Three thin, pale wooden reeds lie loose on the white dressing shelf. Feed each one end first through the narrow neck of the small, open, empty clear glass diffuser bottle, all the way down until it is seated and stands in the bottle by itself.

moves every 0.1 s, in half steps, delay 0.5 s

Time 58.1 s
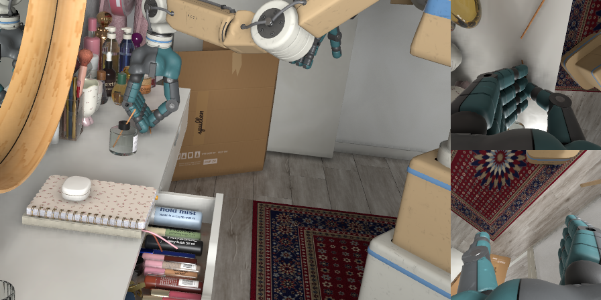C523 R584629756501600500426500433156t500404681i543593684m514593684r486593684l457593684e645564698 L470646630495600501600505498000t500508678i543494682m514494682r486494682l457494682e537575575

L519506492497538500500
L516506491499538498500
L516506491499538498500
L516506488497538500500
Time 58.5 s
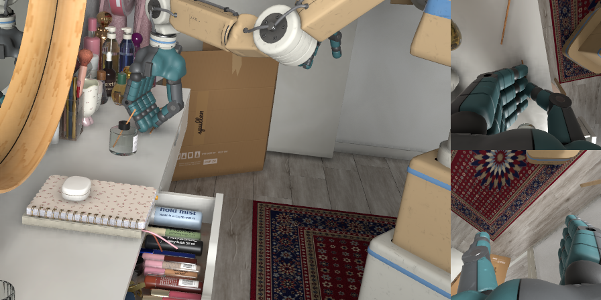C523 R584629756501600499426500433156t500404681i543593684m514593684r486593684l457593684e645564698 L473646630496600502594505467000t500508678i543494682m514494682r486494682l457494682e539577573

L516506488497538500500
L515506487497538500500
L512506486497538500500
L512506486499538498500
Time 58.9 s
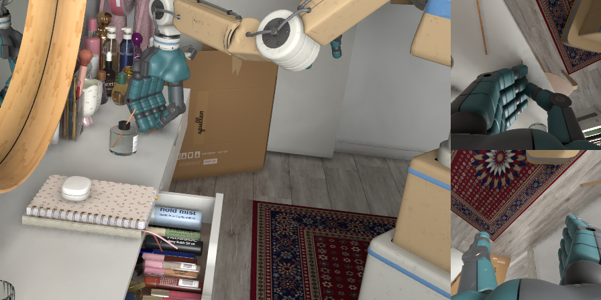C523 R584629756501600499426500433156t500404681i543593684m514593684r486593684l457593684e645564698 L475646629496600503581505442000t500508678i543494682m514494682r486494682l457494682e540579570

L511506485499538498500
L511504485497538500500
L511504485497538500500
L510506486498538501500
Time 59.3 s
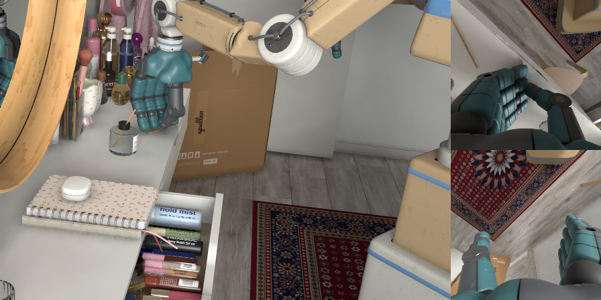C523 R584629756501600499426500433156t500404681i543593684m514593684r486593684l457593684e645564698 L477646628497600504564505424000t500508678i543494682m514494682r486494682l457494682e541580567

L507504485500538500500
L508504484499538498500
L507504485499538498500t500487494i500506498m500506498r500506498l500506498
L506506488500532500500t500486493
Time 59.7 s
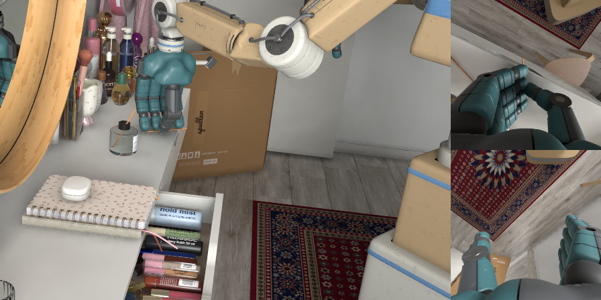C523 R584629756501600500426500433156t500404681i543593684m514593684r486593684l457593684e645564698 L479646625499600504538504407000t500508677i543494682m514494682r486494682l457494682e541581565

L505504489500524500500i500506497m500507497r500507497l500506497
L506504491499516498500t500485493i500507497l500507497
Lt500484492
hold
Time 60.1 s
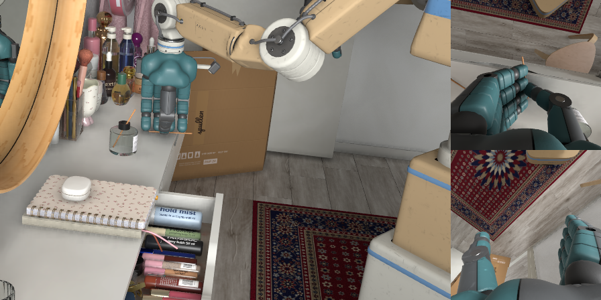C523 R584629756501600500426500433156t500404681i543593684m514593684r486593684l457593684e645564698 L480646622500600504510504401000t500508677i543494682m514494682r486494682l457494682e542581562

hold
hold
L503494498500500500500t500485493i500506497l500506497
L503486498t500493496i500501498m500501498r500501498l500501498
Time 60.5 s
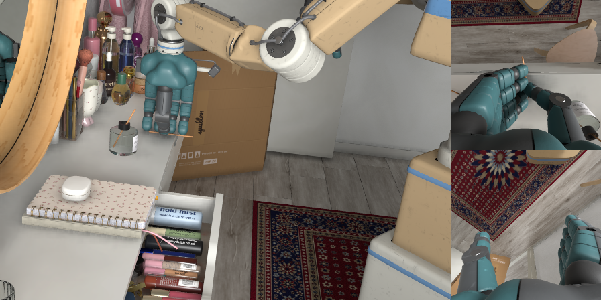C523 R584629756501600500426500433156t500404681i543593684m514593684r486593684l457593684e645564698 L480646621500600504494505400000t500508678i543494682m514494682r486494682l457494682e542581561

L503478498497504502500t500506500i500492500m500492500r500492500l500492500
L507476500495510506500t500514503i500487501m500488501r500488501l500487501
L510478503492518513500t500515503m500491501r500491501
L511484502488526518500m500493501r500493501
L517490503487530519500
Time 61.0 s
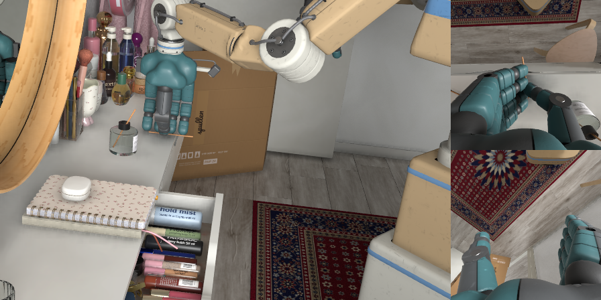C523 R584629756501600500426500433156t500404681i543593684m514593684r486593684l457593684e645564698 L480645621500600504494504400000t500508678i543494682m514494683r486494683l457494682e542581560

L524496503485530520500
L526498501485528520500
L528498502487528519500
L528500502487530519500
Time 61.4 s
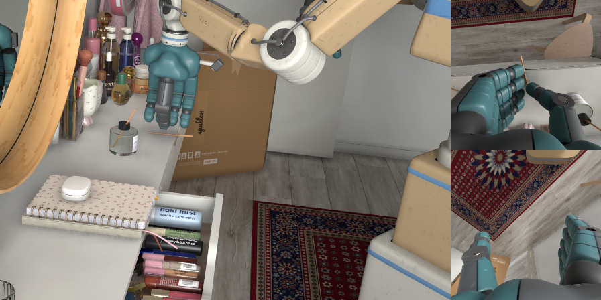C523 R584629756501600500426500433156t500404681i543593684m514593684r486593684l457593684e645564698 L480641621497600502488502401002t500513678i543485683m514485683r486485683l457485683e543582560

L531502502485530520500
L530504503485530520500
L530504503487528519500
L528506502487530519500
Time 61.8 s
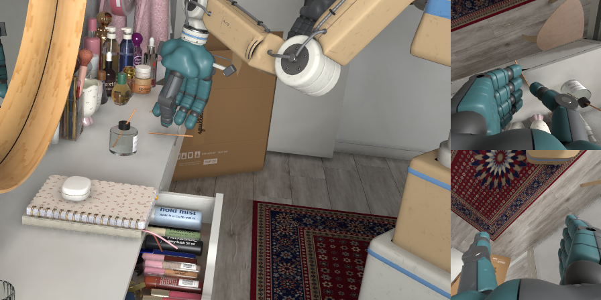C523 R584629756501600499426500433156t500404681i543593684m514593684r486593684l457593684e645564698 L484639621480598494466487407015t500522680i543481684m514481684r486481684l457481683e551589561

L528506502487530519500
L526508501485530520500
L524510500485530520500
L524512500488530521500
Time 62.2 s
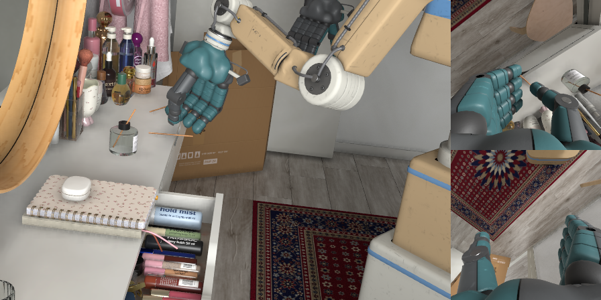C523 R584629756501600499426500433156t500404681i543593684m514593684r486593684l457593684e644564698 L489639622466593491451474417016t500522680i543481684m514481684r486481684l457481684e565596563

L523512501488528521500
L522512499487528519500
L520514500487530519500
L519516499488530521500
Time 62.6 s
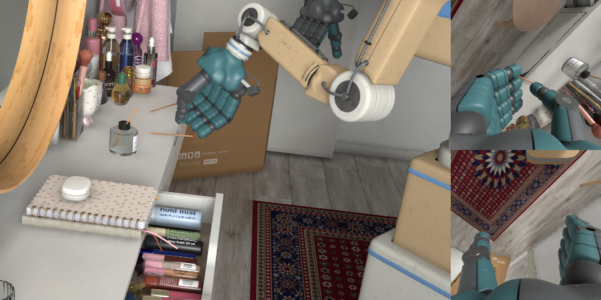C523 R585629756501600499426500433156t500404681i543593684m514593684r486593684l457593684e644564698 L494640622450586492438458433016t500522680i543481684m514481684r486481684l457481684e581601563

L519518499488530521500
L518518497488530521500
L516518498487530519500
L513520498488530518500
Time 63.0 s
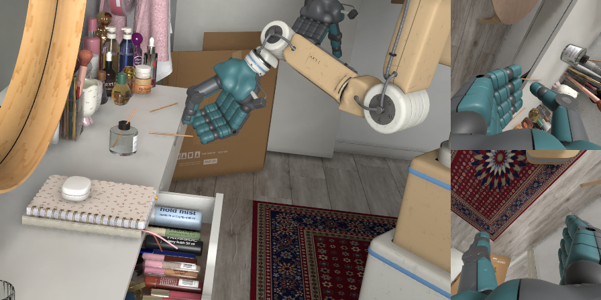C523 R585629756501600499426500433156t500404681i543593684m514593684r486593684l457593684e644564698 L499642622435576497433441455016t500522680i543481684m514481684r486481684l457481684e598604563

L513520498488530518500
L512520496487530519500
L509518496488530521500
L505516497490530520500
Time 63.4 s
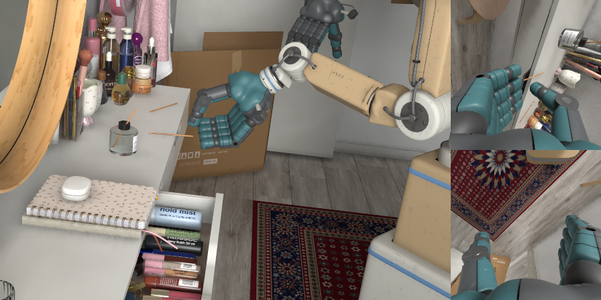C523 R585629756501600499426500433156t500404681i543593684m514593684r486593684l457593684e644564698 L502645623424565506436427477016t500522680i543481684m514481684r486481684l457481684e612604559

L499514496490526517500
L487510495491520511500
L477506495494514509500
L483502497
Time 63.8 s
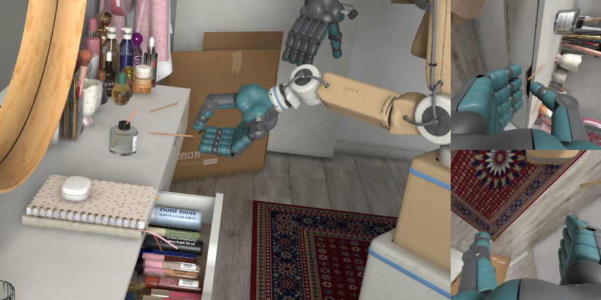C523 R585629756501600499426500433156t500404681i543593684m514593684r486593684l457593684e644564698 L504648623419556516443418495016t500522680i543481684m514481684r486481684l457481684e620602554

hold
hold
hold
L502502499
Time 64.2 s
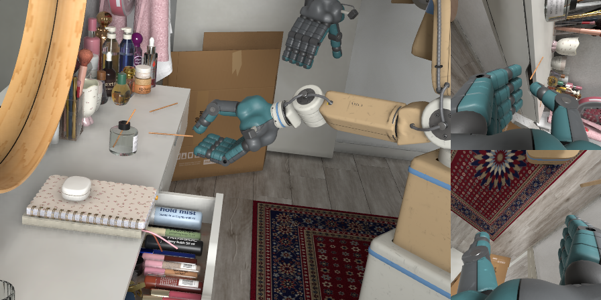C523 R585629756501600499426500433156t500404681i543593684m514593684r486593684l457593684e644564698 L505651622416546528455411513016t500522680i543481684m514481684r486481684l457481684e619602547

hold
hold
hold
hold
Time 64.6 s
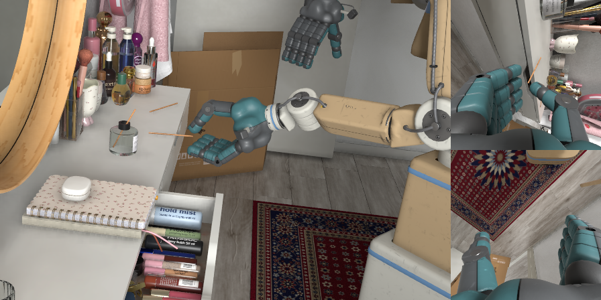C523 R585629756501600499426500433156t500404681i543593684m514593684r486593684l457593684e644564698 L502651622416544531459410516016t500522680i543481684m514481684r486481684l457481684e617602546

hold
hold
L500504497
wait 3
L490500500500496500500
L478498501500490500500
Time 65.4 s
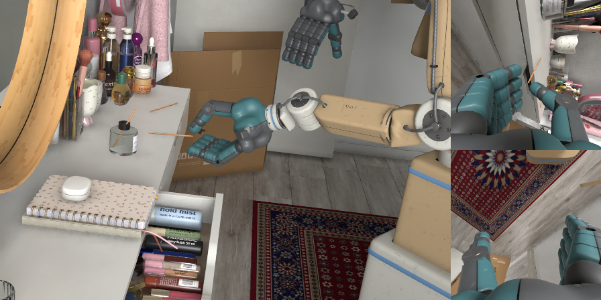C523 R585629756501600499426500433156t500404681i543593684m514593684r486593684l457593684e644564698 L502651622416545531458410516016t500522680i543481684m514481684r486481684l457481684e617602546

L477498502500488500500
L484498502500492500500
L494500499500496500500
hold
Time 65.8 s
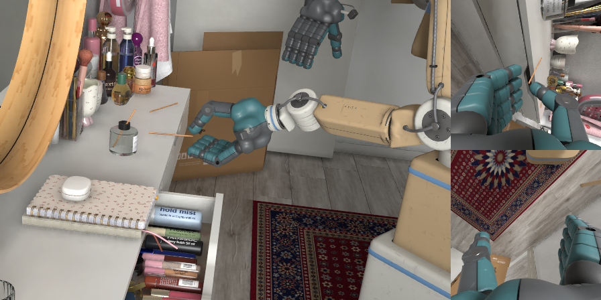C523 R585629756501600499426500433156t500404681i543593684m514593684r486593684l457593684e644564698 L501651622416545531458411516016t500522680i543481684m514481684r486481684l457481684e616602546

hold
Lt500498500i500503500m500503500r500503500l500503500
Lt500496500i500505500m500505500r500505500l500505500
Li500505500m500505500r500505500l500505500
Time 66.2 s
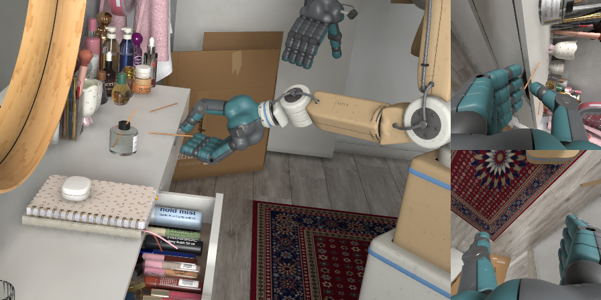C523 R584629756501600499426500433156t500404681i543593684m514593684r486593684l457593684e644564698 L497651622414545525457411513016t500522680i543481684m514481684r486481684l457481684e612603548

Lt500496500i500505500m500505500r500505500l500505500
Lt500496500i500505500m500505500r500505500l500505500
Lt500496500i500505500m500505500r500505500l500505500
Lt500496500i500505500m500505500r500505500l500505500
Lt500496500i500504500m500504500r500504500l500504500
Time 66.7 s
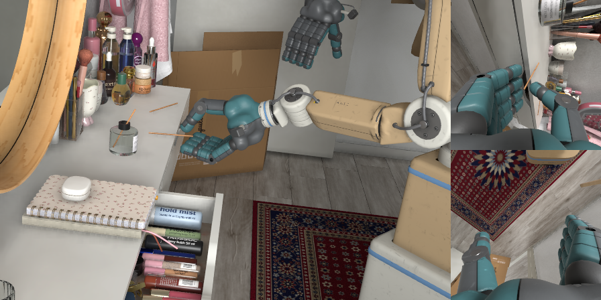C523 R585629756501600499426500433156t500404681i543593684m514593684r486593684l457593684e644564698 L497651622414545525457411513014t500522680i543482683m514482683r486482683l457482683e612603549

Lt500496500
Lt500496500
Lt500499500
Lt500498498i500502499m500502499r500502499l500502499
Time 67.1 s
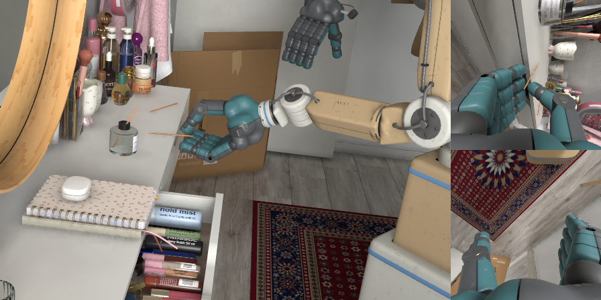C523 R585629756501600499426500433156t500404681i543593684m514593684r486593684l457593684e644564698 L497651622414545525457411513003t500517680i543489684m514489684r486489684l457489684e612603549

Lt500497498
L502500499t500496498i500503499m500503499r500503499l500503499
L502492499
L502482499t500497499
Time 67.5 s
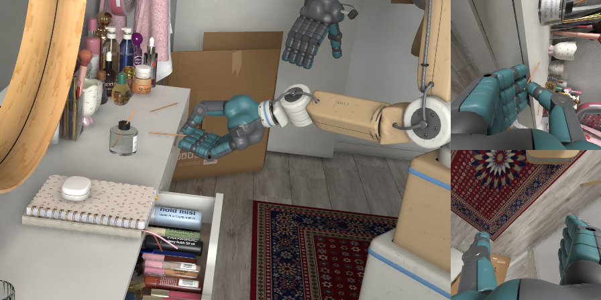C523 R585629756501600499426500433156t500404681i543593684m514593684r486593684l457593684e644564698 L497651622414545525457411513000t500514680i543492684m514492684r486492684l457492684e612603549

L502472499
L500466500
L502472499
L502480499
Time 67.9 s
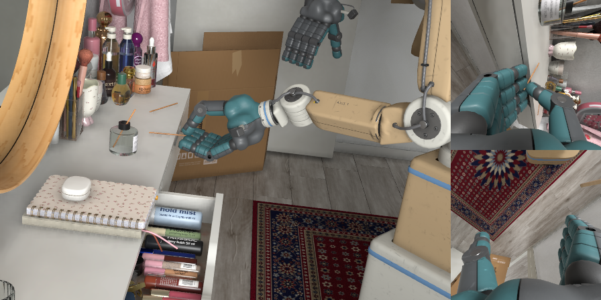C523 R585629756501600499426500433156t500404681i543593684m514593684r486593684l457593684e644564698 L497651622414545525457411513000t500513680i543493683m514493683r486493683l457493683e612603549

L502490499
hold
hold
L500488503505494497500
